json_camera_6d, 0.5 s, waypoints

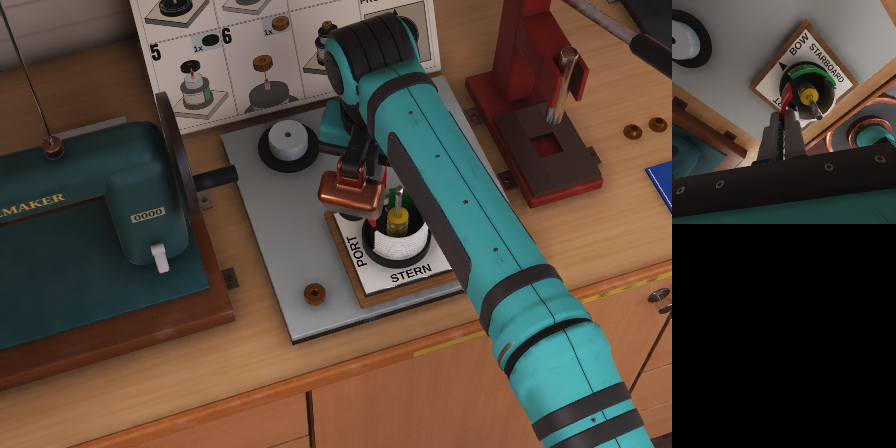R 41 -50 1311, 1 54 84, 97 21 -15, 4. Camera 1222, -1 -55 -84
{"arm": {"position": [0.041, -0.050, 1.311], "rotation": [0.260, -0.813, 0.521, 0.965, 0.212, -0.152], "gripper": 0.004}}

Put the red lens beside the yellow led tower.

{"arm": {"position": [0.041, -0.039, 1.328], "rotation": [0.261, -0.813, 0.521, 0.965, 0.212, -0.152], "gripper": 0.000}}
